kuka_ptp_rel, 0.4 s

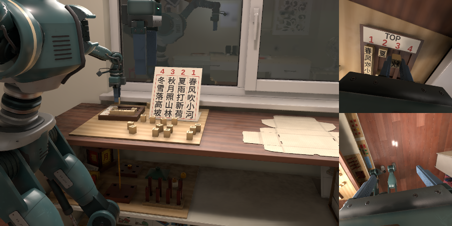R joints -26 134 39 109 -52 82 -140, 401 -262 391, 0 0 -100, 0 -100 0, 110. L joints 93 133 -116 100 -96 66 148, 76 625 87, 0 0 -100, 1 100 0, 23. Torso joints 381. Base. Camera 523 -895 478, -11 95 -28, 99 12 0

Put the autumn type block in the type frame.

R: PTP_REL {A1 -0.04, A2 0.07, A3 0.02, A4 -0.05, A5 0.03, A6 -0.01, A7 0.01}
L: PTP_REL {A1 0.30, A2 -0.23, A3 -0.95, A4 -0.45, A5 -0.17, A6 -0.69, A7 -0.08}
L: GRIP(0.0)
